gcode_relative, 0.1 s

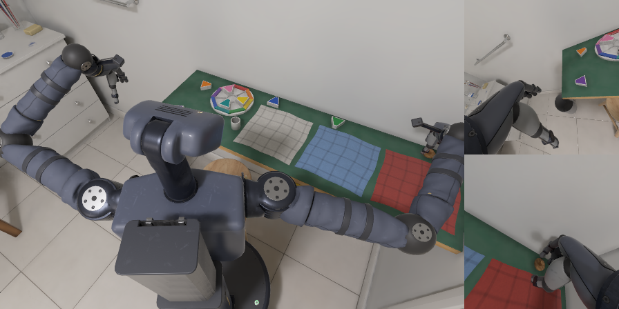R 314 -789 919, 10 -6 -99, 81 -57 12, 26, tips 15 18 124, 15 75 125, 6 44 75, -10 40 66, -21 39 60. L 500 286 1063, 0 0 -100, -100 0 0, 96, tips 15 12 123, 21 -106 124, 4 -106 125, -13 -107 122, -28 -104 102. Base. Camera -246 -140 1643, 60 3 -80, -1 -100 -5

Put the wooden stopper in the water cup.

T1 G91 G1 X2.5 Y-3.0 Z-4.8 A0.0 B-0.1 C-0.5 S25.6
